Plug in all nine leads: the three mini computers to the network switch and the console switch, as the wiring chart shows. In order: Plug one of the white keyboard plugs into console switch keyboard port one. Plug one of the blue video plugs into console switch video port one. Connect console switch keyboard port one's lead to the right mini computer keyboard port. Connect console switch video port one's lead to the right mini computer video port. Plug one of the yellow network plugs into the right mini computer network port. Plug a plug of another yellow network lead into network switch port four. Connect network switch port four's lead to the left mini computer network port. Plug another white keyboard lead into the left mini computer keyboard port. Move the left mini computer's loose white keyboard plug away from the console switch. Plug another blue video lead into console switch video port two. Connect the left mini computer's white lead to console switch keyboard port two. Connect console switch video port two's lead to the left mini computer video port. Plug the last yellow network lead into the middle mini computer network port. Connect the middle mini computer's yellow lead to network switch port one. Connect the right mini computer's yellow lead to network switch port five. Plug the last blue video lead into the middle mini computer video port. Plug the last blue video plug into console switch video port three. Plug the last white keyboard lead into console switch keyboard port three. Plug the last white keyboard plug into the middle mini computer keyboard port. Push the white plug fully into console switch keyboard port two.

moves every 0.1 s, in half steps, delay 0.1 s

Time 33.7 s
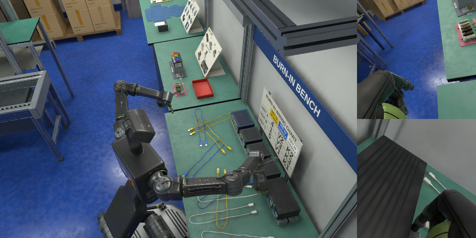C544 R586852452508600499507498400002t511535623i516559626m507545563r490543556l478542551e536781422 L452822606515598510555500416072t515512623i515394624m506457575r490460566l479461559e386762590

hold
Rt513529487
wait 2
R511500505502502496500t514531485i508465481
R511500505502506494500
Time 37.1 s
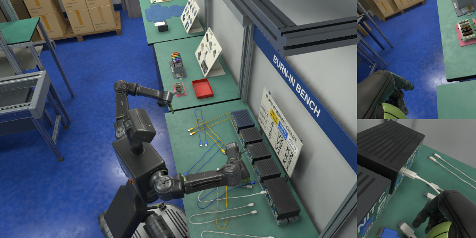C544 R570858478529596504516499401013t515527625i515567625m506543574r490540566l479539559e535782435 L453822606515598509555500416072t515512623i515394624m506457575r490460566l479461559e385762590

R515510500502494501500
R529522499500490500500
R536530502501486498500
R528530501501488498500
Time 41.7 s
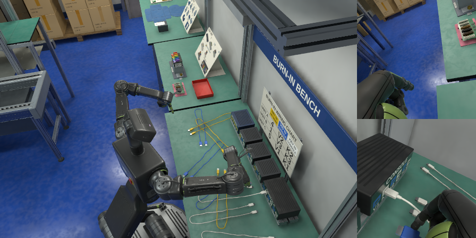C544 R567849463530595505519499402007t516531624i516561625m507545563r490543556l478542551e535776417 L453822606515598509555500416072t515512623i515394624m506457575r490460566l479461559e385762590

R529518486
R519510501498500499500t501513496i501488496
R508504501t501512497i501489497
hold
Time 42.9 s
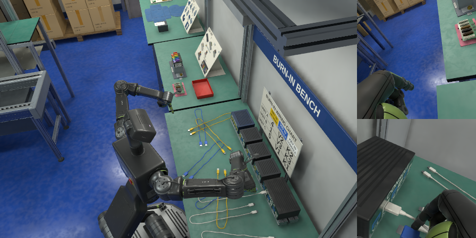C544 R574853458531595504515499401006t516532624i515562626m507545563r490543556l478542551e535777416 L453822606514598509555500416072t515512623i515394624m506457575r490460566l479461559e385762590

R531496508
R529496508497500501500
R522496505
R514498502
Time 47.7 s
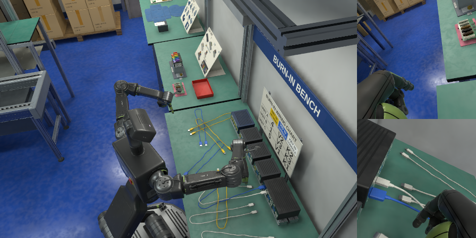C544 R565852472514599497490499401013t514527625i515567626m506543572r490540563l478540558e535780432 L453822607514599509555500416072t515512623i515394624m506457575r490460566l479461559e386762590

R498528499502508505500m500500502r500500502
R499514497503504503500r500500502
Rr500500502
Rl500500501
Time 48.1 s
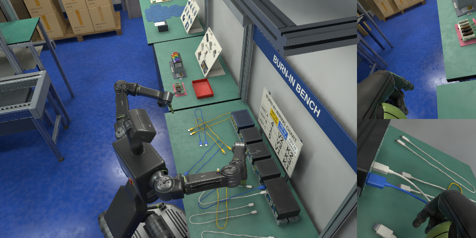C544 R564858473510599499484500401013t515527625i515567626m506543574r490540566l478539559e535785435 L453822606515598509555500416072t515512623i515394624m506457575r490460566l479461559e385762590

hold
Rt500498500i500501500
R503500497
R508504497
R508506497
R506506496
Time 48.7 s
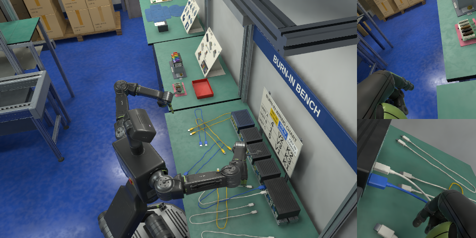C544 R565859473510599499484500401016t514525625i515568626m506543574r490540566l478539560e535786435 L453822606515598509555500416072t515512623i515394624m506457575r490460566l479461559e385762590

R506506496
R508506497
R508506497
R508506497
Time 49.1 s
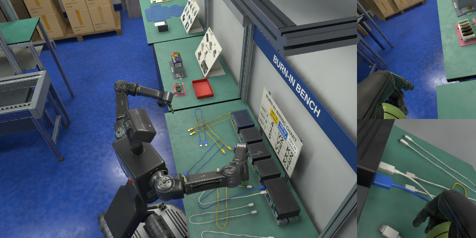C544 R566860473510599499484500401016t514525625i515568626m506543574r490540566l478539560e535786436 L453822606514598509555500416072t515512623i515394624m506457575r490460566l479461559e385762590

R509506495
R507504494
R506504496
R508506497
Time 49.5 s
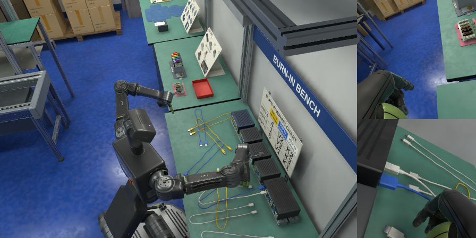C544 R568862472510599499484500401016t514525625i515568626m506543574r490540566l478539560e535788436 L453822606514598509555500416072t515512623i515394624m506457575r490460566l479461559e385762590

R508506497
R508506497
R505508498
R503508497
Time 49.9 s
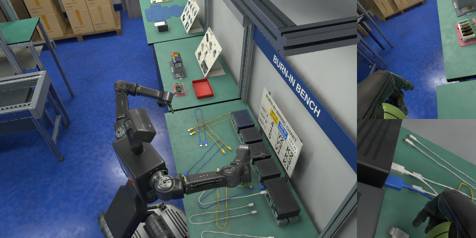C544 R570864472510599499484500401016t514525625i515568626m506543574r490540566l478539560e535789437 L453822606515598509555500416072t515512623i515394624m506457575r490460566l479461559e385762590

R503508497
R503508497
R502510496
R499510497
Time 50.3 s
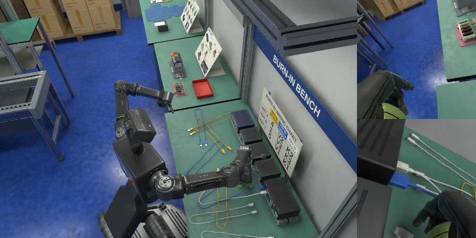C544 R571866472510599499484500401016t514525625i515568626m506543574r490540566l478539560e535790438 L453822606515598509555500416072t515512623i515394624m506457575r490460566l479461559e385762590

R499510497
R501508498
R501506498
hold
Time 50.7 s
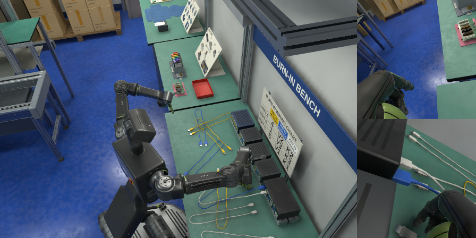C544 R571868472510599499484500401016t514525625i515568626m506543574r490540566l478539560e534792439 L453822606515598509555500416072t515512623i515394624m506457575r490460566l479461559e385762590

R499500497
hold
Rt501500500
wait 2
R499500497500502500500t500506500i500494500
R499502497
Ri500493500
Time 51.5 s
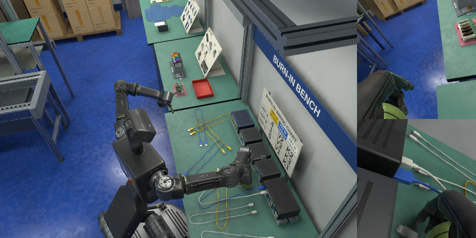C544 R571869472510599499483500401015t515526625i515568626m506543574r490540566l478539560e534792439 L453822606515598509555500416072t515512623i515394624m506457575r490460566l479461559e385762590

Rt500505500i501492500
R500504500500500500500t500505500i501491499
R499504502t500505500i501490499
Rt500505500i501489499
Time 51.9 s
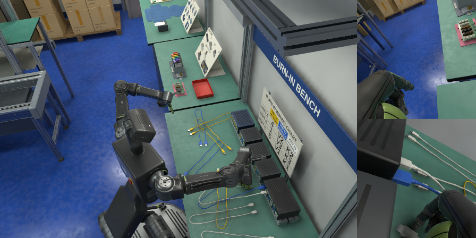C544 R571868471510599498483500402005t515533625i515563627m506543574r490540566l478539560e534792439 L452822606515598509555500416072t515512623i515394624m506457575r490460566l479461559e386762590

Rt500504498i501491497
Rt501510496i502487495m500500497r500500498l501500498
Rt502515494i504482492r500500497
Rt502516495i503483494m500500497l501500497
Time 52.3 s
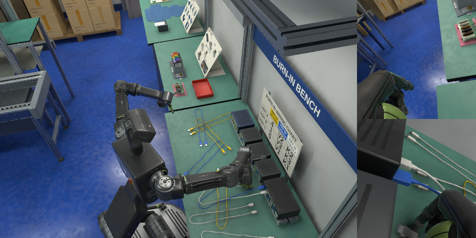C544 R572869471510599498483499402004t515533625i515560627m506543574r490540566l478539560e534792439 L453822606515598509555500416072t515512623i515394624m506457575r490460566l479461559e386762590

Rm500500497r500500497l501500497
Rt502514495m500500497r500500497
Rm500500497r500500497l500500498
R498502499m500500497r500500497l500500498
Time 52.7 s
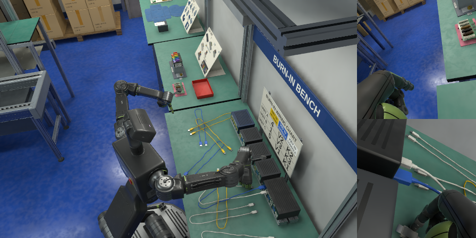C544 R572869472510599498483499401003t515534624i516559626m506544569r490540561l479539556e534792440 L453822606515598509555500416072t515512623i515394624m506457575r490460566l479461559e386762590

R498496499
R496484500m500500497r500501497l500501498
R488458497502492501500e506466485
R474436494500484504500m500500497l500501498
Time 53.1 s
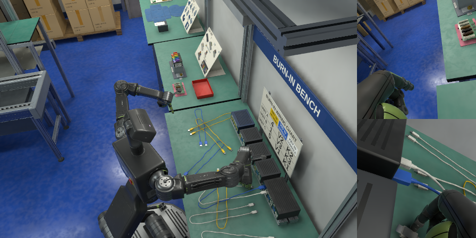C544 R571866472510599498484500401003t515533624i516559626m506544566r490540558l479540553e535789438 L453822607514598509555500416072t515512623i515394624m506457575r490460566l479461559e385762590

R449420492499472508500
R433420494496464509500i502485494m500501498r499501499l500501499
R451454499497468507500
R480492507497478507500
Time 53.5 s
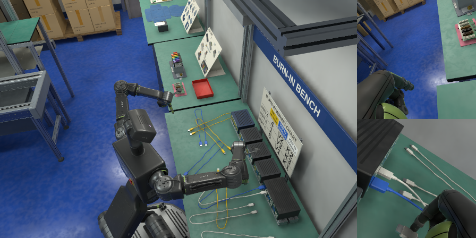C544 R560851471506600499506498400003t515533624i516559626m506544563r490541557l478541552e535778429 L452822606515598509555500416072t515512623i515394624m506457575r490460566l479461559e385762590

R501510507r500501499l500501499
R512512503
R509506499500500500500
hold
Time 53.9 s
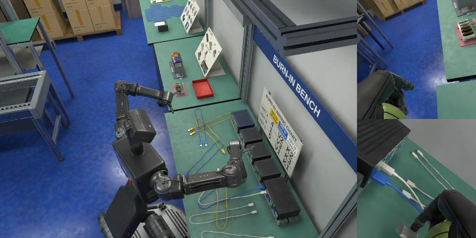C544 R561853472504600498513497401004t515533624i516559626m506545563r490542556l478542551e535779431 L453822607514599509555500416072t515512623i515394624m506457575r490460566l479461559e385762590

hold
hold
hold
R504498500
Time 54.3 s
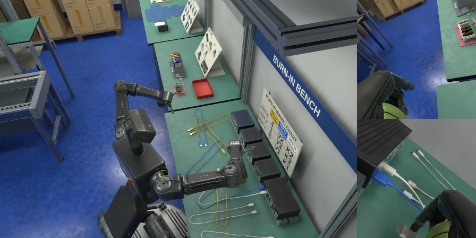C544 R561853472504600498513497401004t515533624i516559626m506545563r490542556l478542551e535779431 L452822606515598509555500416072t515512623i515394624m506457575r490460566l479461559e385762590

R513498501
R525498502501498498500
R535498504
R541498506503500497500
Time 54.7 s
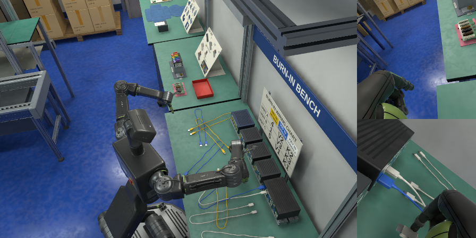C544 R565852473504600498513497401004t515533624i516559626m506545563r490542556l478542551e535780433 L453822606515598509555500416072t515512623i515394624m506457575r490460566l479461559e385762590

R543496505503500497500
R543496505
R541496506501498498500
R533498503502498496500
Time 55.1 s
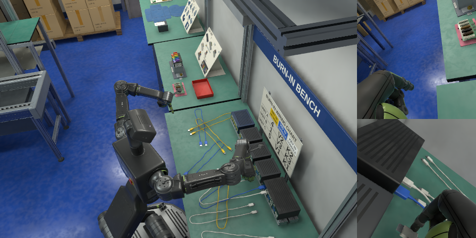C544 R573852475505600499513499401004t515533624i516559626m506545563r490542556l478542551e535781436 L453822606514598509555500416072t515512623i515394624m506457575r490460566l479461559e385762590

R523498501
R515498500
R509498499
R506498500
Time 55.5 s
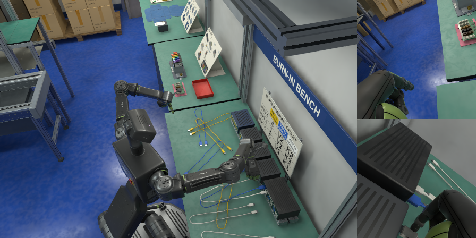C544 R579852475506600500514499401004t515533624i516559626m506545563r490542556l478542551e534782439 L453822606515598509555500416072t515512623i515394624m506457575r490460566l479461559e385762590

R506498500
R507496499
hold
R503498499
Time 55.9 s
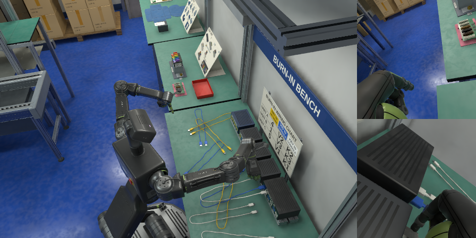C544 R581852476506600500514499401003t514534624i516559626m506545563r490542556l478542551e534782440 L452822606515598509555500416072t515512623i515394624m506457575r490460566l479461559e385762590

Rt504515496r500501500
R503498499
hold
hold
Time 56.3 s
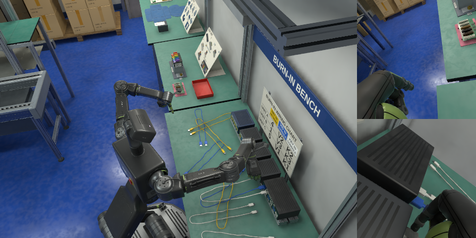C544 R581852476506600500514499401003t514534624i516559626m506545563r490543556l478542551e534783440 L452822606515598509555500416072t515512623i515394624m506457575r490460566l479461559e385762590

hold
hold
Rt504519493i503481493
Rt505529487i505472487l501499501
R507498499501502498500t506533485i506468485
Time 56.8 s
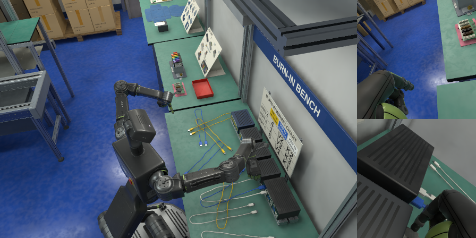C544 R581852476506600500514499401003t514534624i516559626m506545563r490543556l478542551e534783440 L452822606515598509555500416072t515512623i515394624m506457575r490460566l479461559e385762590

R509498499501504498500i506468484
R511498500502504496500
R512498503502504496500t508530486i506466483l500501499
R512498503502504496500
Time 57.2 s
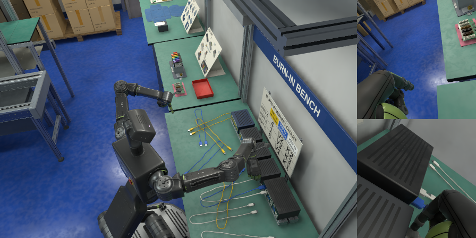C544 R581852476507600500512499401001t512536624i516560626m506545563r490543556l478541551e534783441 L452822606515598509555500416072t515512623i515394624m506457575r490460566l479461559e385762590

R514498503502504496500
R514498503502504496500
R514500503502506496500t512529486i507466483
R514500503
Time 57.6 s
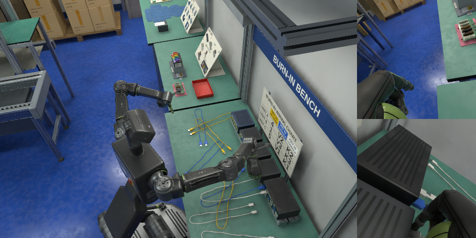C544 R582852476508600499508499400001t510537623i516561626m506545563r490543556l478542551e533784443 L452822606515598509555500416072t515512623i515394624m506457575r490460566l479461559e386762590

R514500503502504496500
Rt509528487i507465482
hold
hold
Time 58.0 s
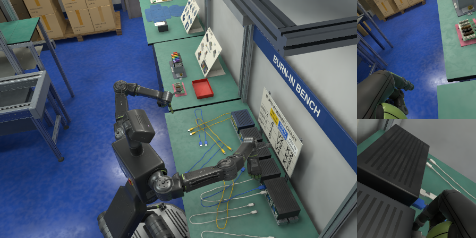C544 R583852476509600499505498400000t508538623i515561626m506545563r490543556l478542551e533785445 L452822606515598510555500416072t515512623i515394624m506457575r490460566l479461559e386762590

hold
hold
hold
R508498506504502495500t513529487i507463481
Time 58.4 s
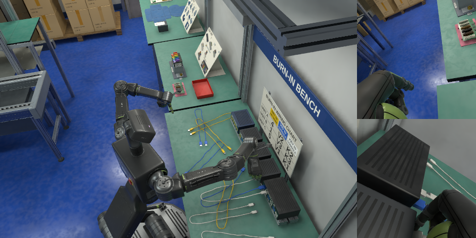C544 R583852476509600499505498400000t506538622i516561626m506545563r490543556l478542551e533785445 L452822606515598510555500416072t515512623i515394624m506457575r490460566l479461559e386762590

R508500506503504493500t514530486
R508500507503504493500
R510500508502504494500i507463480
hold
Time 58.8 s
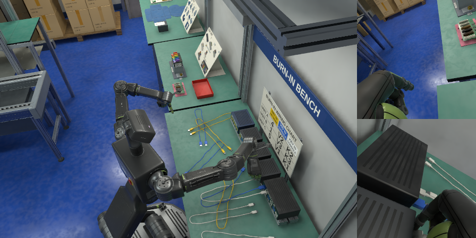C544 R583852476513599499501498400000t506539622i516561627m506545563r490543556l478542551e533785445 L452822606515598510555500416072t515512623i515394624m506457575r490460566l479461559e386762590

R510500506504502495500t512528487
R510500506
hold
hold
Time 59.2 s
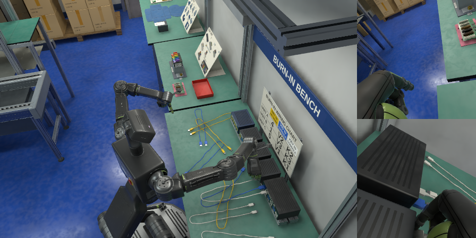C544 R584852476514599499499499400000t504540621i516561627m506545563r490543556l478542551e533785445 L452822606515598510555500416072t515512623i515394624m506457575r490460566l479461559e386762590

Rt515528487
hold
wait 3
R508498508502500496500t516529486i507461479
R508498508502504494500t516529485i508460478
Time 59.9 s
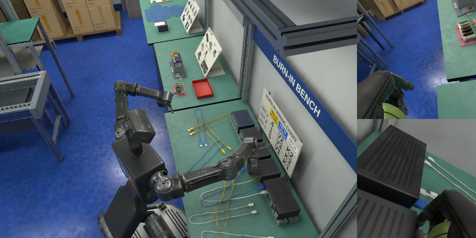C544 R584852476514599499499499400000t504540621i516561627m506545563r490543556l478542551e533785445 L452822606515598510555500416072t515512623i515394624m506457575r490460566l479461559e386762590

R508500508504504495500
R510500508503504497500
R510500508503502497500t517528486
R510498508503500497500
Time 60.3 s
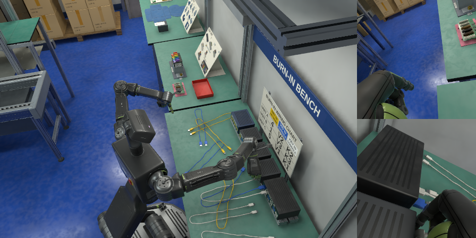C544 R584852477516599498495499400000t503541621i516562627m506545563r490543556l478542551e533785446 L452822606515598510555500416072t515512623i515394624m506457575r490460566l479461559e386762590

R510498506503500497500t515528486
hold
hold
hold
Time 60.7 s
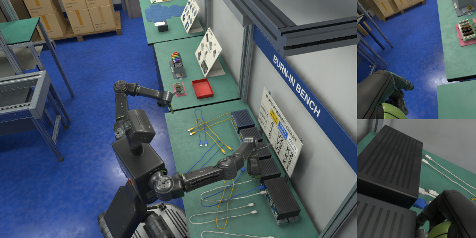C544 R584852477517599498494499400000t502542620i515562627m506545563r490543556l478542551e533786446 L452822606515598510555500416072t515512623i515394624m506457575r490460566l479461559e386762590

hold
R504500506t509515495i504478492
R498500506t501500500i500499500
R494500504t500498500i499502500
R492498503t500495500i499503499
